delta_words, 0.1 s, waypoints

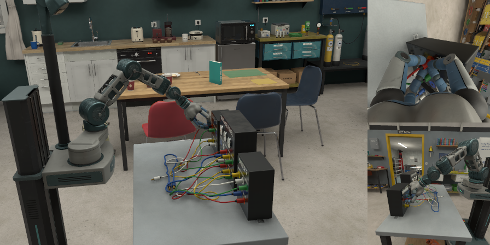R 111 716 1891, 71 71 2, 52 -50 -69, 12, tips 0 -22 156, 9 0 151, 0 8 150, -18 0 155. Base. Camera 862, -1 35 94, 100 3 0

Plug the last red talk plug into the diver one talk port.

R right 4 away 2 tipaway 0 close 12t500508496i492500495m500492495r512500494 B501500499
